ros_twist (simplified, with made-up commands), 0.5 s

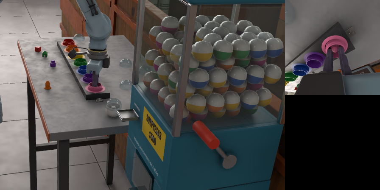R 503 -42 45, -3 -5 -100, -43 -90 6, 14. Base. Camera 111 -1442 703, 34 83 -43, 94 -34 8

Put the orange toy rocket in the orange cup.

twist: {linear: {x: -0.032, y: 0.017, z: 0.046}, angular: {x: 0.02, y: -0.01, z: 0.00}}
gripper: {position: 0.014}
cmd_vel: {linear: {x: 0.000, y: 0.000}, angular: {z: 0.000}}
